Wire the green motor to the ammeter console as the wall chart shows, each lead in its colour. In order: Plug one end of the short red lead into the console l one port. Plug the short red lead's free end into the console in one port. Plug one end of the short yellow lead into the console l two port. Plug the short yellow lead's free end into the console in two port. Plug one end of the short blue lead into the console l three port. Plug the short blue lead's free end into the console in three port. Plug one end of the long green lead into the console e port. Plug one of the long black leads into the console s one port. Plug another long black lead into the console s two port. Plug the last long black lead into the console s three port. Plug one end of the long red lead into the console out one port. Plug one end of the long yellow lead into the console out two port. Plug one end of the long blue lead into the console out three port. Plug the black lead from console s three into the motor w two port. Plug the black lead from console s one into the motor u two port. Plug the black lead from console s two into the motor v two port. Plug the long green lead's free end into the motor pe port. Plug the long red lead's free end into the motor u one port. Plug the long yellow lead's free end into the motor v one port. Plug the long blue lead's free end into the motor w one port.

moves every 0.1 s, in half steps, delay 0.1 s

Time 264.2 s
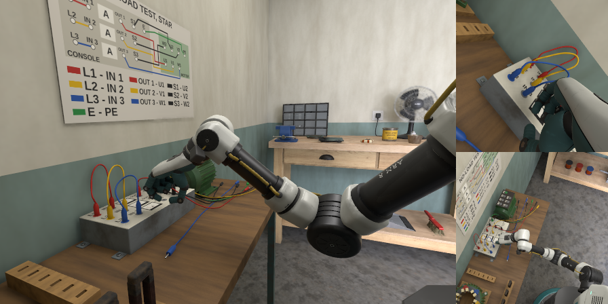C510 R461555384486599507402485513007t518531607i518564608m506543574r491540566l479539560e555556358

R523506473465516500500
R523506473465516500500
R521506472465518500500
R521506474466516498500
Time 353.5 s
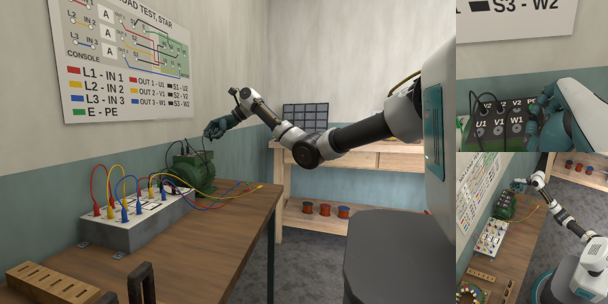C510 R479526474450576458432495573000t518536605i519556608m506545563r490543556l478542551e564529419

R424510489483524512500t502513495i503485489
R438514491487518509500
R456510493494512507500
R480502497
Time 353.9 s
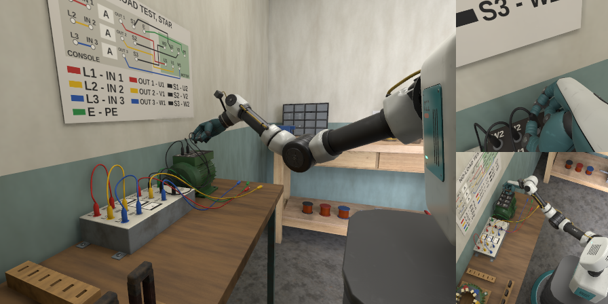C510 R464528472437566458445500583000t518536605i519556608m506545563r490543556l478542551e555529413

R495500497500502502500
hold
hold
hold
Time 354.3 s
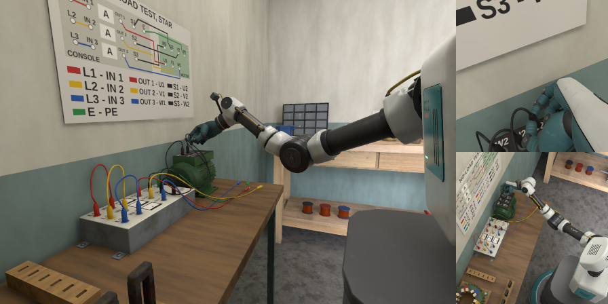C510 R461529472435564459447500585000t518536605i519556608m506545563r490543556l478542551e553529412

R505498497500500500500
R509502496498500501500
R511506497
R509506496497500503500
R505506495
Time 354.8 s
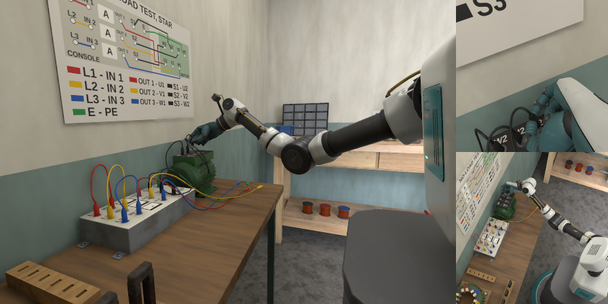C510 R463530472435563459447501585000t518536605i519556608m506545563r490543556l478542551e555531413

R501506496
R497504497
R495504497
R497502497
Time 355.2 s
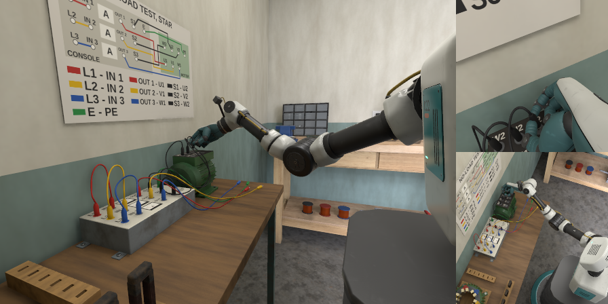C510 R463532472434562458447501585000t518536605i519556608m506545563r490543556l478542551e556532412

R500502498500500498500
R504500501507500489500
R508498500511498480500t502512496
R506498500510498484500
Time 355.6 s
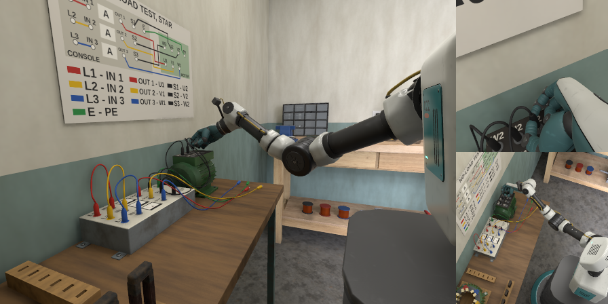C510 R463533472436565459447501585000t518536605i519556608m506545563r490543556l478542551e554531412

R506502500t502511497i503486490l500500499
R504504499t502512495i503485489
hold
hold
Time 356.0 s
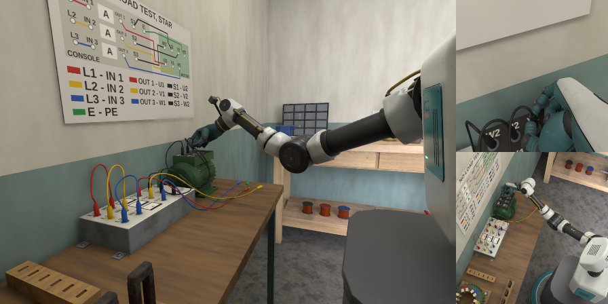C510 R463533473441570461446501584000t518536606i520556608m506545563r490543556l478542551e553529412

hold
hold
R501504496t502516492i503482486
R501510494t502520489i504480483
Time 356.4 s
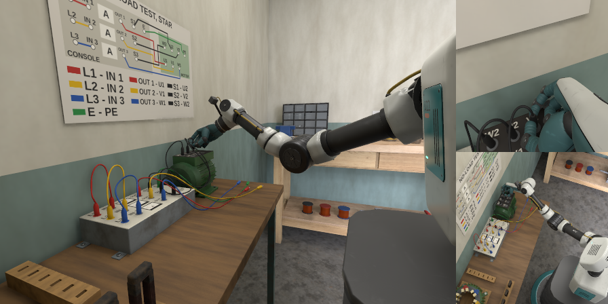C510 R463534473441571461446501584000t518536606i520556608m506545563r490543556l478541551e553529412

R501514494i504479483
R501516494
R503514497t502517492
hold
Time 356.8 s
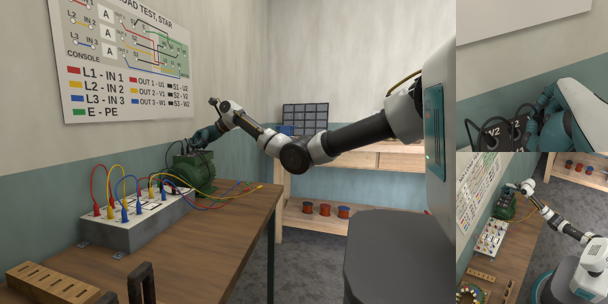C510 R463535472440570462446500584000t518538604i519555606m506545563r490543556l478541551e553530411

hold
R503508497t502513495i503485490
R503504497t501505498i501494497
R503498497t500499500i500501500
R502492499t500497500i500503500
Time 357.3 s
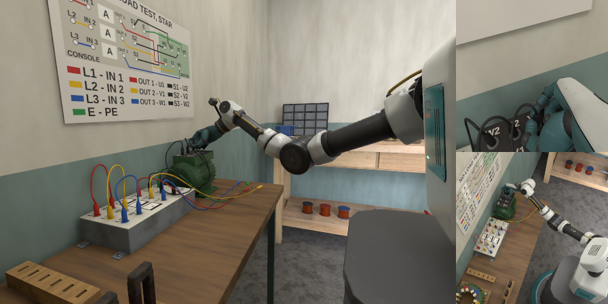C510 R463535472441571461446501584000t518537605i519555606m506545563r490543556l478541551e553530411

R502486499
R505478497t500499500
R505472497
R503472497t500503500i500498500m500499511r500497510l501498509
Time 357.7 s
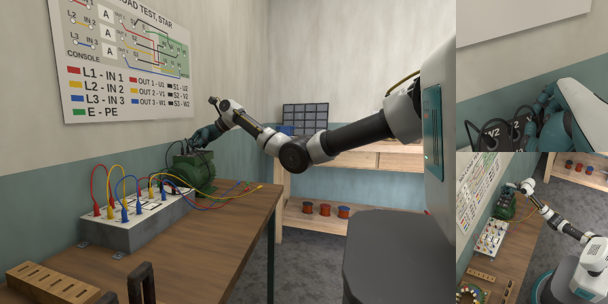C510 R463533473441571461446501584002t518534605i519558606m506545563r490543556l478541551e552529412

R500480498t500510496i501492496m500499508r500498507l501498507
R500488498t501516492i502487493m500500503r500499503l501499503
R501492496t499501502i499499502m500500504r500500503l500500503
Rt499500500i500499501m500500502r500500502l500500502
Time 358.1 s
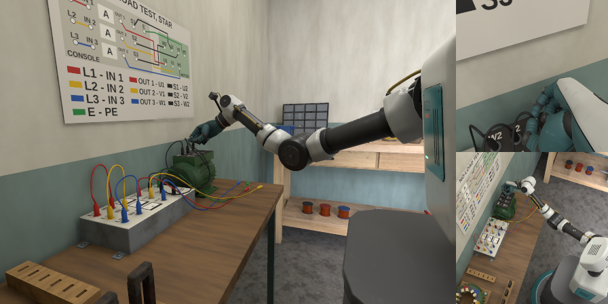C510 R463530473441571461446501584000t519540604i520554605m506544571r490541563l479539557e552528412

R503494497t500506497i501494498m500500499r499500500l500500499
R503500497t501512493i502489494m500500497r500500497
R500500498m500500497r500500497
R502504499m500500497r500500497l501501498
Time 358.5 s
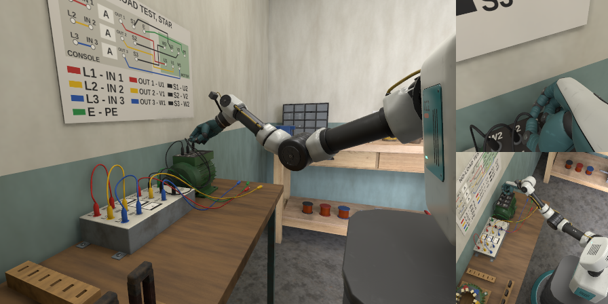C510 R464530473441571461446501584000t519540605i520552606m506543570r490540562l479540556e552528412

R503510497t500511494i501490495m500500497r500500497l501501498
R503518497m500500497l501501498
R501526496t501513493i502488493m500500497r500501497l500500498
R501536496t501515491i502486491m500500497l500500498
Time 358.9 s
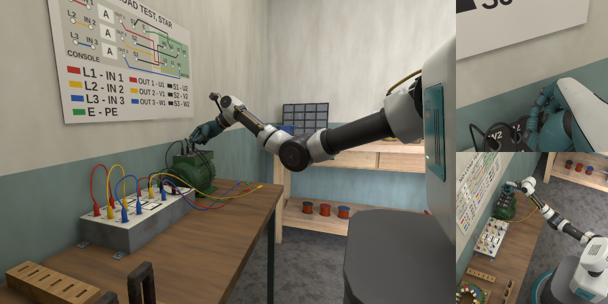C510 R464530472440570461446500584000t519541604i520551606m506543567r490540560l479540554e552528412

R500542498t502518488i503484489m500501498r500501498l500500498
R502548500t502520487i504483488m500501498r500501498l500501498
R504550501t502522485i504481487
R508552500t502523484i504480486m500501499r499501499
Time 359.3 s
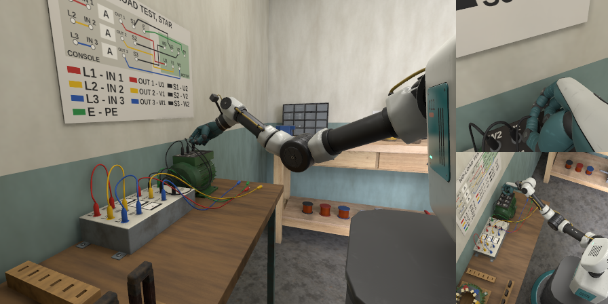C510 R463531472439570462446499584000t520542603i520551604m506544564r490542557l479541552e553529412

R511546499r499501499
hold
R509546498
hold
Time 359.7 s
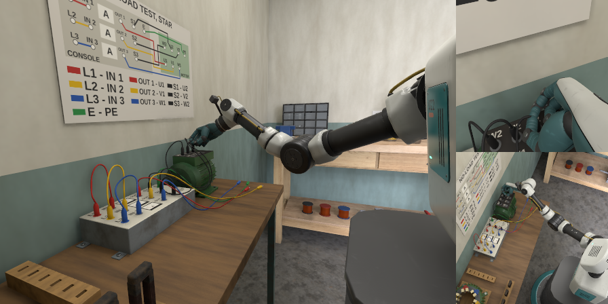C510 R463532472439570463446498584000t520542603i520551604m506545563r490543556l478541551e553530412

hold
R508536500t502520486i504482488m500500501r500500501l500500501
R506526500t500509495i501493496m500499505r500499504l501499503
R507510504t499495502i499506502m500501507r500498508l501498507
R511496507t498489504i498512503m500499509r500499506l500499505
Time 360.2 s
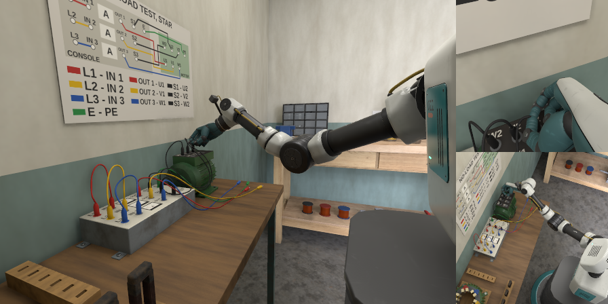C510 R463532472440570462446499584000t520542604i520551604m506545564r490542557l478541552e553529412

R519490513t498487505i497514504m500499507l500499503
R529484517t498488502i497513503r500500502l500500502
R528472511502500500500t499496500i499503501r500500502
R528470505507496498500t500501499i500499500r500500502
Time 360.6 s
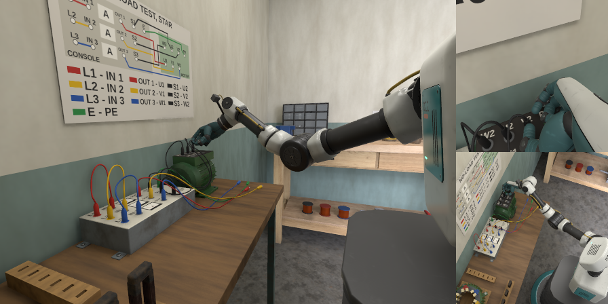C510 R466531475441571461446501584009t517530608i517565608m506544574r490541563l478539557e554528414

R532478504514490493500l501500501
R536488505521484489500i500498500r500499501
R540500506526480486500
R544508505529478484500
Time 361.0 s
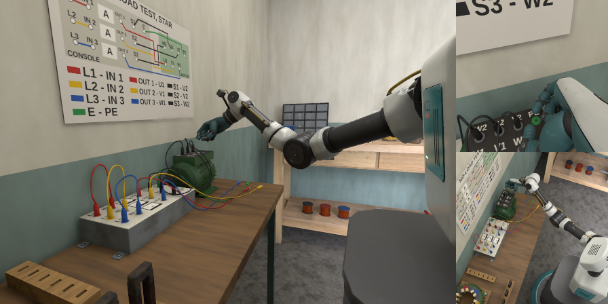C510 R474528477448578465440495580008t517531607i518564608m506544574r490541566l479539559e558527417

R544514505531478483500
R543516502531478483500
R543516502531478485500
R543520502531478485500
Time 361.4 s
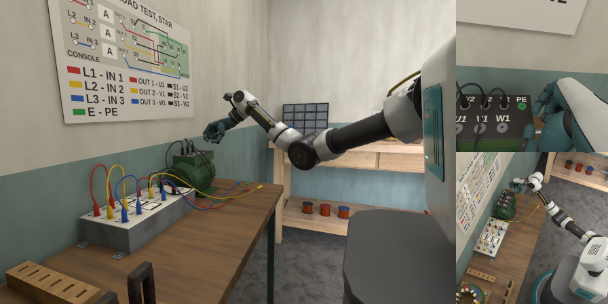C510 R483531479462590476427487567007t517531607i518564608m506544574r490540566l479539559e563530418

R542520504531478485500
R542524504529480482500
R542526504529480482500
R545528503531478485500
